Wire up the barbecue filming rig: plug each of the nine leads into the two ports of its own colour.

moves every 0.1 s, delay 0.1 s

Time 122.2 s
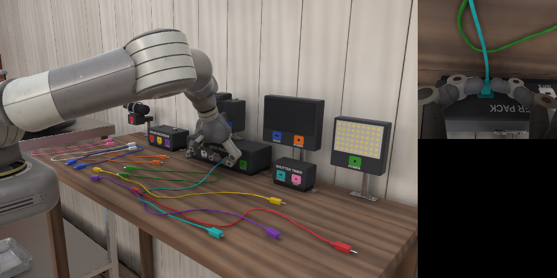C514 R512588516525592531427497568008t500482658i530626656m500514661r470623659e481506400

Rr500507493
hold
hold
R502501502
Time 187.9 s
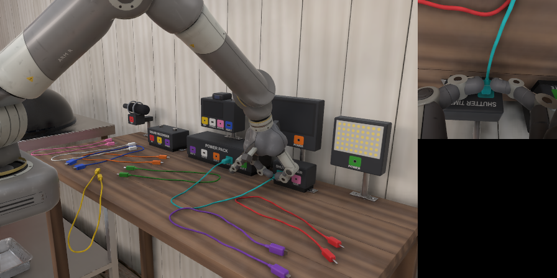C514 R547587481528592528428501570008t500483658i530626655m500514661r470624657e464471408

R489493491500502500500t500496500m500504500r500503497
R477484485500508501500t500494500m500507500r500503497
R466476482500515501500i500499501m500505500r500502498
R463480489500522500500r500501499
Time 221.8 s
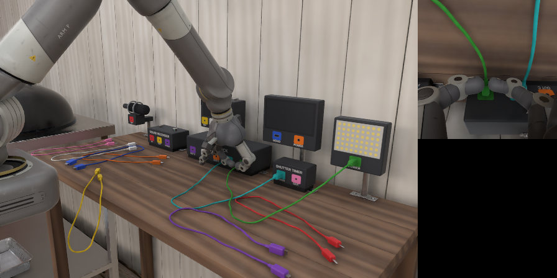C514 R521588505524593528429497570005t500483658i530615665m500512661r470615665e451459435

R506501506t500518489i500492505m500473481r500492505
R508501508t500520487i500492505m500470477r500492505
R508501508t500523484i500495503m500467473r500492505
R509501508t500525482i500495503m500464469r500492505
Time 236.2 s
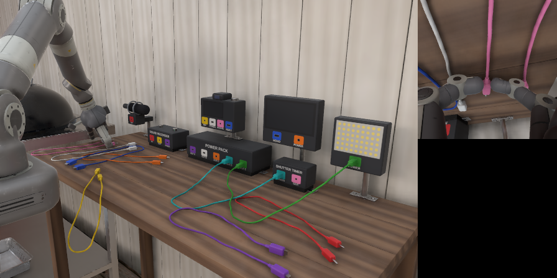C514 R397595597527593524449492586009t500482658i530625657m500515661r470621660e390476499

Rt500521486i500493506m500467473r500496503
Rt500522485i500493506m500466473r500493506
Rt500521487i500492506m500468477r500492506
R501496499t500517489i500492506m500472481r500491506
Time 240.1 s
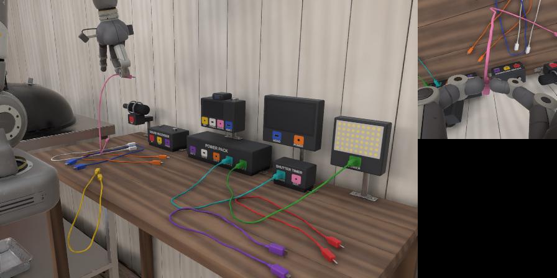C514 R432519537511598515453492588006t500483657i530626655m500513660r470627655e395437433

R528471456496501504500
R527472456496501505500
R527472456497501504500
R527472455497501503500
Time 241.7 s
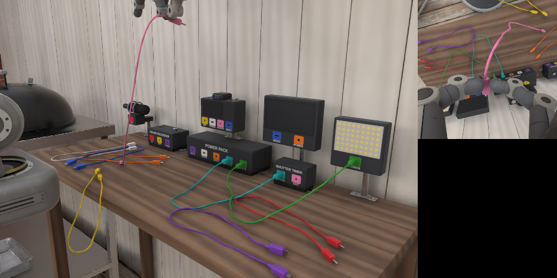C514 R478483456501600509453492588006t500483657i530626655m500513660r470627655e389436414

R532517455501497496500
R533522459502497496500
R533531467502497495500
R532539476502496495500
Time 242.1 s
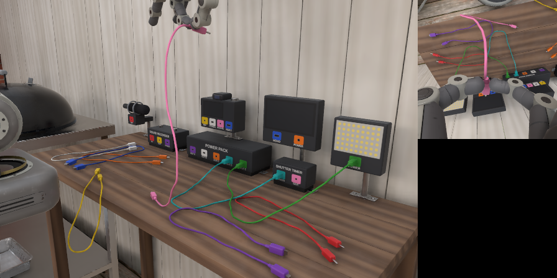C514 R494490433505599513447492585006t500483657i530626655m500513660r470627655e393436416

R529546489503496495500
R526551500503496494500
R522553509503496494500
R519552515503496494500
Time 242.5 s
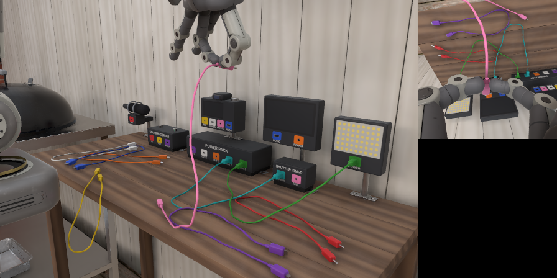C514 R507510427511598518441492581006t500483657i530626655m500513660r470627655e401436420

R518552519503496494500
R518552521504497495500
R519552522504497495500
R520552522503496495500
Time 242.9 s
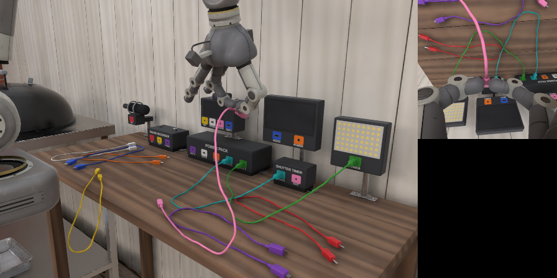C514 R516533434516596523436492577005t500483658i530626655m500512660r470627655e411438425

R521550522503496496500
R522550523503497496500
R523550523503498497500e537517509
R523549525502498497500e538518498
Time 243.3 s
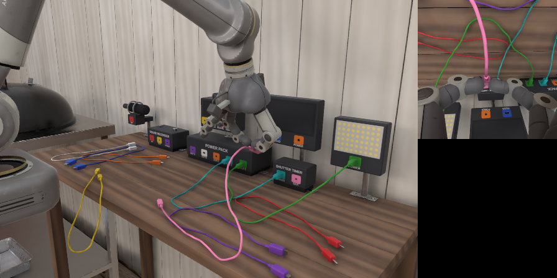C514 R526556443520594528432493573005t500483658i530626655m500512660r470627655e426444432

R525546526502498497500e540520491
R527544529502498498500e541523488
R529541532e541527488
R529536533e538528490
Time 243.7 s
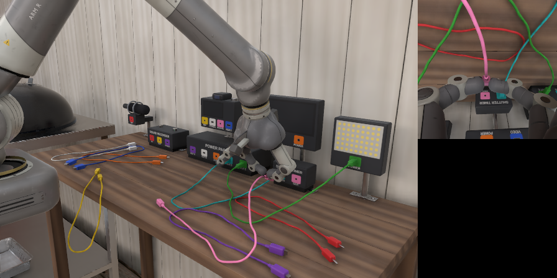C514 R538577453521593531429493570005t500483658i530626655m500512660r470627655e444453430

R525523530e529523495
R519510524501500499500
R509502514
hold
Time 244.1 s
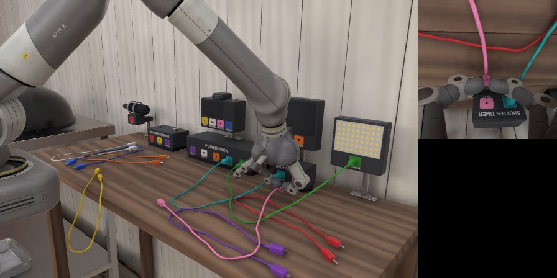C514 R548588464521593531429493570005t500483658i530626655m500512660r470627655e457463428

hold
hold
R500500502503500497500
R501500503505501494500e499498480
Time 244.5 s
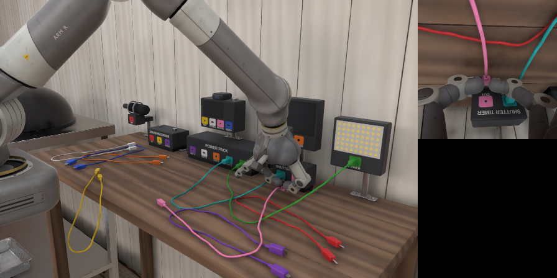C514 R549588466522592531429493570005t500483658i530626655m500512660r470627655e457464429

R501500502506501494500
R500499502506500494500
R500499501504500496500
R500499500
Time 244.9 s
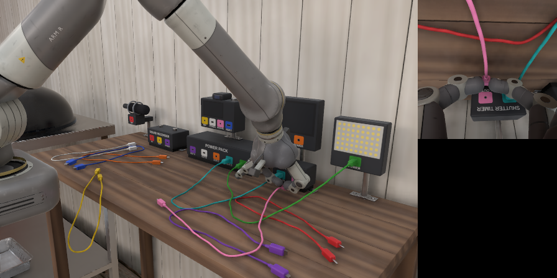C514 R550588467529588537429494570005t500483658i530626655m500512660r470627655e457463420

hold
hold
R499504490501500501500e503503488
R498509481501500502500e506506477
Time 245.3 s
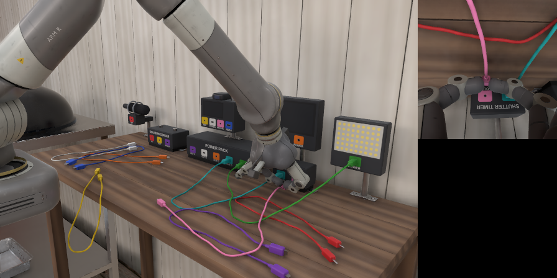C514 R550588467531586539429494570005t500483658i530626655m500512660r470627655e457463419

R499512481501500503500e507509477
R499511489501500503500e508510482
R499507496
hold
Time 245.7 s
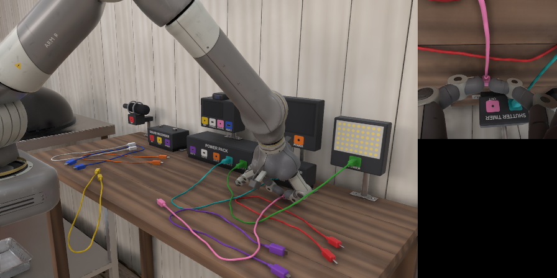C514 R549592461528587541429490570005t500483658i530626655m500512660r470627655e460466410

hold
hold
Rt500506497m500490495
Rt500500501m500499500
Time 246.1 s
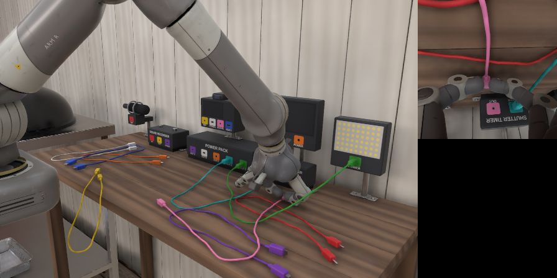C514 R549593460528587541429490570005t500483658i530626655m500512660r470627655e460467409

Rt500498500m500501500
Rt500497500m500503500
Rt500495499m500505500
Rt500494500m500508500
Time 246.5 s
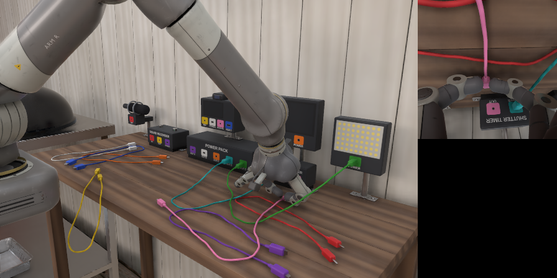C514 R549593460528587541429490570009t500481658i530626655m500513660r470627655e460467409

Rt500496500i500499501m500507500r500499501
Rt500498500
Rr500498501
Ri500499501r500499501
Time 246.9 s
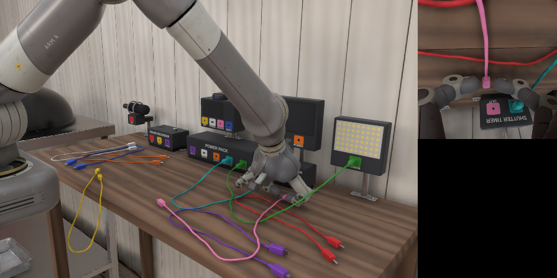C514 R549593460528587541429490570020t500477658i530626656m500520660r470626656e460467409

R500496500
R500490500e496497496
R500485499498500501500e494494500
R499483498495499504500e493491513
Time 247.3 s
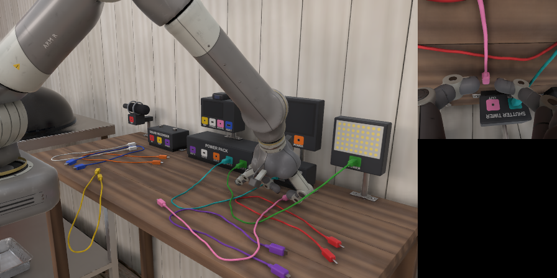C514 R549590460528587540429490570021t500477658i530625657m500521660r470625656e459466408

R499487499493499505500e495493522
R500494500492499505500
R500499499494500504500
R500500500497500502500
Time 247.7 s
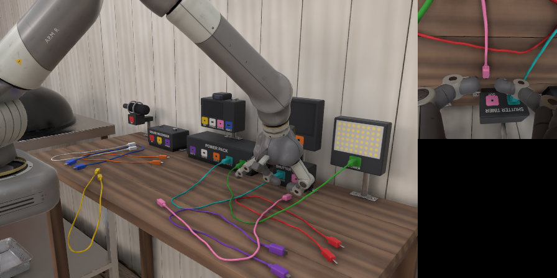C514 R549585460521592532429492570021t500477658i530625657m500521660r470625657e457463416

hold
hold
hold
R501508502498498502500
R502516504497496503500
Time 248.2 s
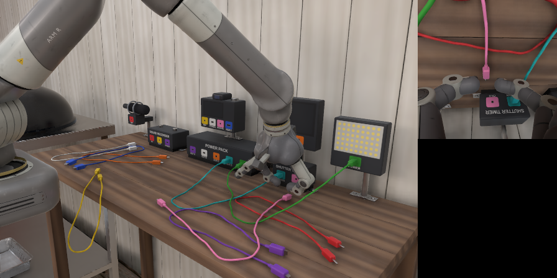C514 R549585459520593531429492570021t500477658i530625657m500521660r470625657e457463418

R502520505498496502500
R501517502498498501500
R500512500
R500509501
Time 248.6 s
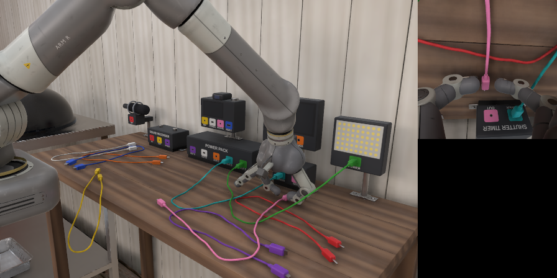C514 R549593461515595528426492567021t500477658i530625657m500521660r470625657e462469420

hold
hold
Rt500504500m500496500
Rt500505500m500495500
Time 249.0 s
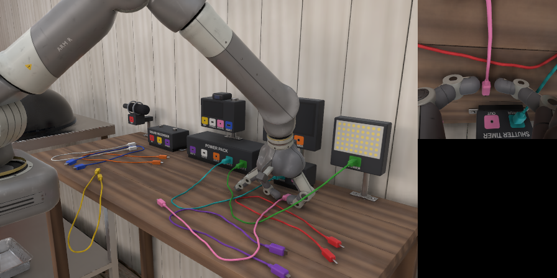C514 R550595461515595527426493567020t500477657i530625657m500521660r470625657e463470420

Rm500495500
Rt500503501m500495500
R500501500t500503501m500495500
Rt500498501m500499500
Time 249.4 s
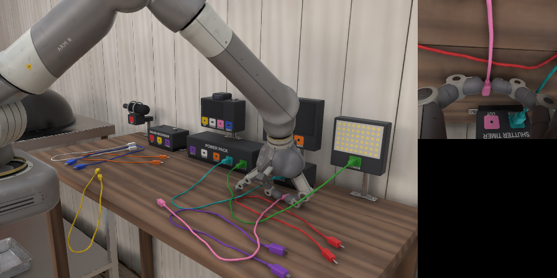C514 R549595461515595527426493567010t500482657i530625657m500515660r470625657e463470420

Rt500507495i500496503m500485491r500497502
Rt500516489i500493506m500471479r500494505
R500500500t500524483i500493506m500464469r500493506
R500495500t500521486i500492506m500468475r500492506
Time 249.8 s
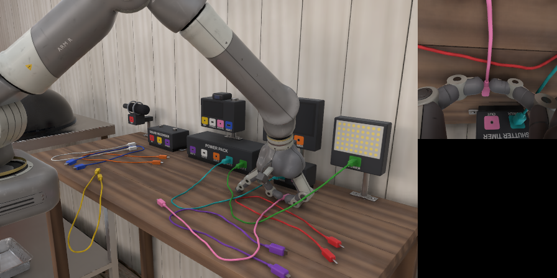C514 R549595461515595527426493567006t500483656i530620661m500512659r470621660e463470420

R500490500t500520488i500492506m500470479r500492506
R500481500t500517491i500492506m500474483r500492506
R500476500t500513493i500492505m500478487r500492505
R500484500t500511494i500492505m500481489r500492505
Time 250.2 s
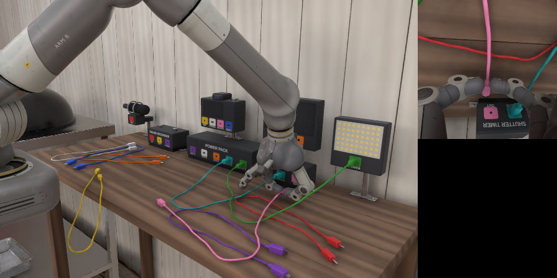C514 R549589461515595528426493567006t500484657i530611667m500513659r470612667e461467420

R500495500i500492505r500492505
Ri500492505r500492505
Ri500492504r500492505
Ri500509494r500510494
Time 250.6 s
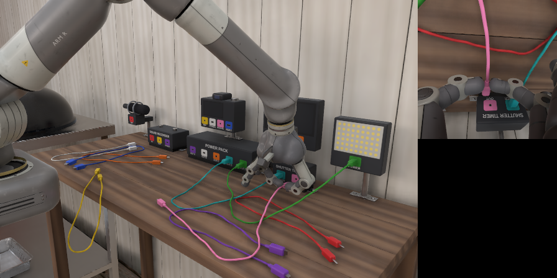C514 R549587461515595528426492567006t500483657i530602673m500513660r470602673e460466420

Ri500523484r500522484
Ri500524484r500520485
Ri500516487r500516487
hold
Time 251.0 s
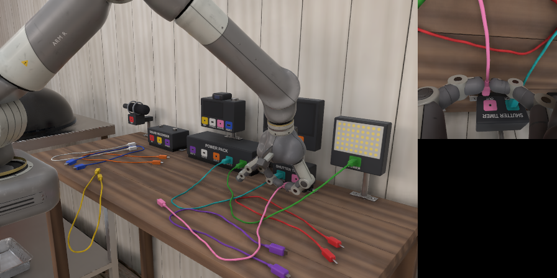C514 R549587461515595528426492567006t500483657i530622659m500513660r470620661e460466420

hold
Ri500504496
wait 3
R500501503503500500500
R500502506506501500500
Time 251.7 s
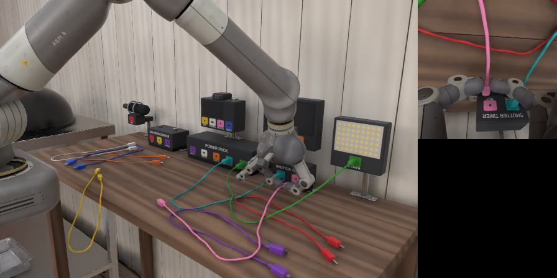C514 R549587461515595528426492567006t500483657i530622659m500513660r470627655e460466420

R500504508509502499500
R500504511511502498500
R500503509510502498500
R500503507508502499500
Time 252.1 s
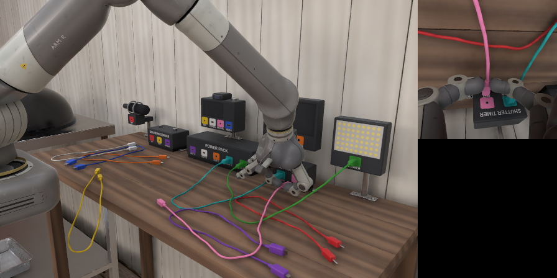C514 R549588465517591539427485567006t500483657i530622659m500513660r470627655e461468414

hold
hold
R500499500501500499500
hold
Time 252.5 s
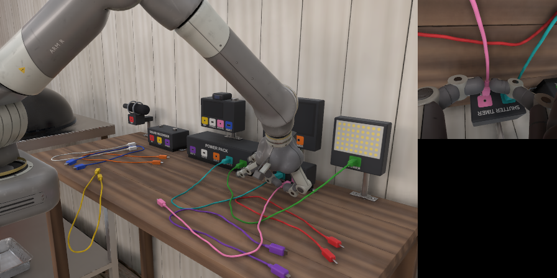C514 R550589467519588545428481567006t500483657i530622659m500513660r470627655e462469410

R500500500500500500500
hold
R501500501
R504500504502500503500
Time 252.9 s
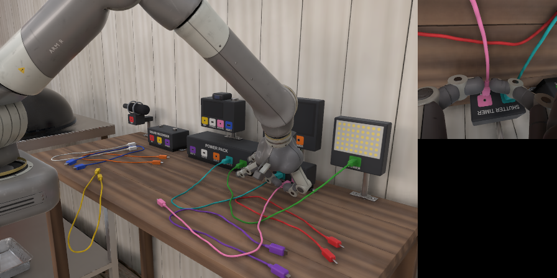C514 R550589467519587545428481567006t500483657i530622659m500513660r470627655e462469410

R507500508504500505500
R508500508503500503500
R507500507
R505499506
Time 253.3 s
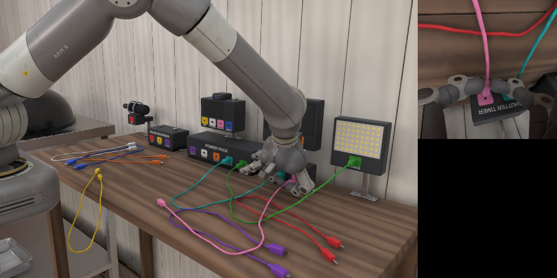C514 R552589469515586548429476566006t500483657i530622659m500513660r470627655e465472410

R505500506
R505500505
R505500505
R506500506
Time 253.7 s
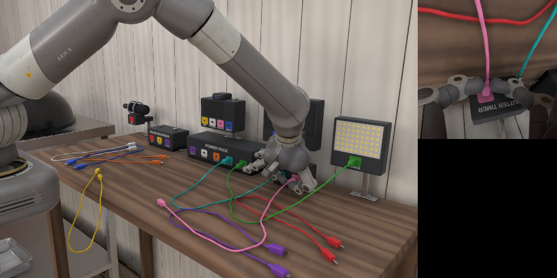C514 R555589472515586548429475566006t500483657i530622659m500513659r470627655e467474411

R507501507500499500500
R507501508
R507500509
R505501508
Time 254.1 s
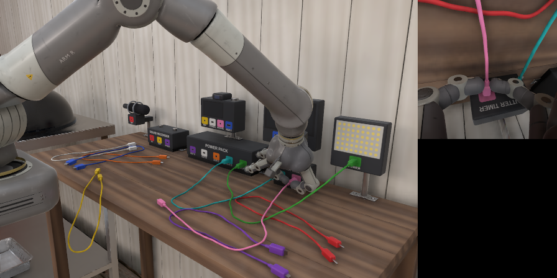C514 R556589473515586549429475566006t500483657i530622659m500513660r470627655e468476412

hold
R499500500
R498499499
R498500499
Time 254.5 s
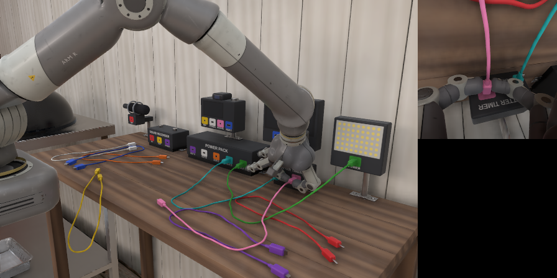C514 R557589475515586549429475566006t500483657i530622659m500513660r470627655e469476413

R499500499
hold
hold
R500500500t500506497i500502498m500490495
R500500501t500499500i500501500m500499500
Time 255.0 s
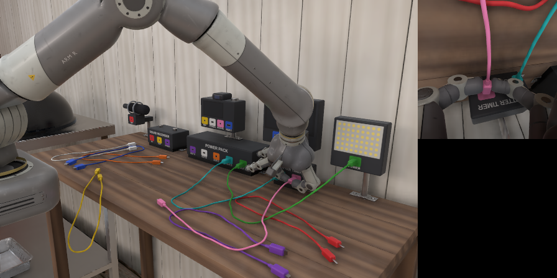C514 R557589474515586548429475566006t500483657i530622659m500513660r470627655e468476413

Rt500498500m500501500
R499499500499500500500t500497500i500501499m500502500
R495497495494500502500i500499501
R491495490490500503500i500501500m500501499
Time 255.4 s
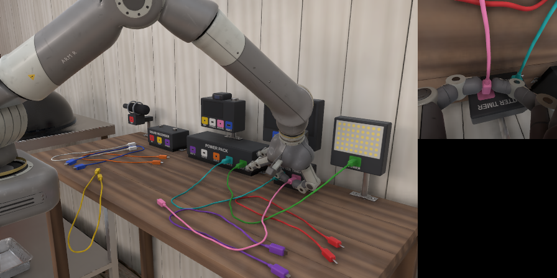C514 R557589474514587547429476566012t500480657i530622659m500515660r470627655e468476413

R494495493493500502500i500499501
Ri500501499m500502500
R501501499499500500500r500499501
Rt500500501i500503497
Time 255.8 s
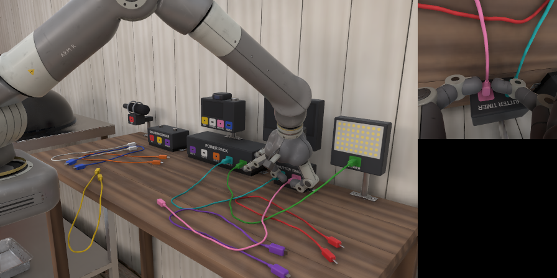C514 R555588471512591540430480568013t500480657i530621660m500517660r470627655e466473418

Rr500498501
Rt500504501m500496500
Rt500505500m500495500r500499500
Rt500505500m500495500
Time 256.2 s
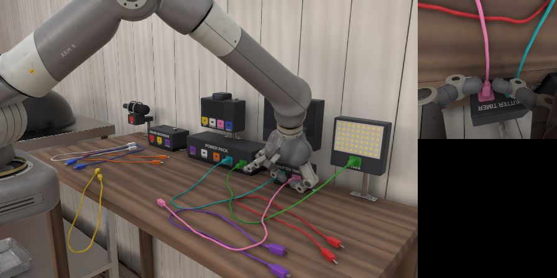C514 R555588471512591539430480568011t500481658i530621661m500516660r470624657e466473418

Rt500504500i500504496m500495500
Rt500499500m500498500
Rt500506496i500502498m500488493r500499501
Rt500513491i500499501m500478485r500497503
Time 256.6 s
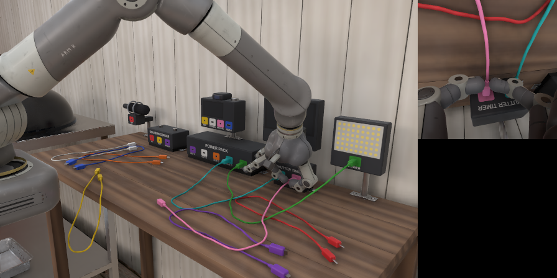C514 R554588471512591539430480568006t500484658i530620661m500513661r470624657e466473418

Rt500515490i500495504m500477483r500494505
Rt500513492i500492506m500479487r500492506
R501500502i500492506r500492506
R503500504i500492505r500492506
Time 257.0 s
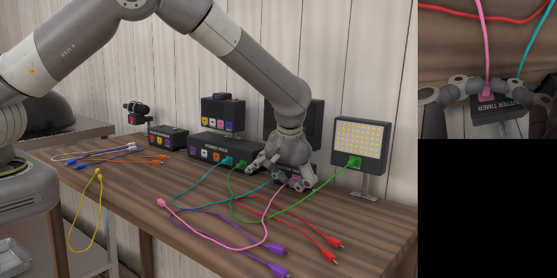C514 R555588471512591539430480568005t500484658i530614666m500512660r470617662e466473418

R505500506t500514491i500494504m500477485r500492505
R506500507t500517489i500495503m500473481r500492505
R507501508t500519487i500494503m500470478r500492505
R508501509t500521485m500467474e504505509
